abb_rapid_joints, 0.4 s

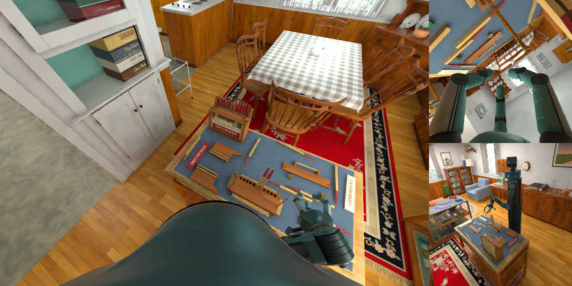R joints 81 5 127 14 -109 -66, 276 -363 1075, 82 -31 -47, 54 16 83, 32, tips 0 -24 152, 21 12 153, -21 12 153. Torso joints 793. Base. Camera 103 1 1679, 59 1 -81, 1 -100 0
MoveAbsJ [81.1,5.5,127.3,14.1,-109.3,-65.7], vmax, fine, tool0;
g_MoveTo 32.3;
Set_thumb [0.0,-24.2,152.5];
Set_index [21.4,12.4,152.9];
Set_middle [-21.2,12.2,152.8];
Set_torso [793.2];
Set_base [0.0,0.0,0.0];

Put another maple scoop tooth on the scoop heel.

MoveAbsJ [78.0,13.0,113.6,-8.0,-108.3,-92.0], vmax, fine, tool0;
g_MoveTo 32.6;
Set_thumb [0.0,-24.4,152.6];
Set_index [20.8,12.1,153.0];
Set_middle [-21.6,12.2,152.9];
Set_base [-0.3,0.0,0.0];
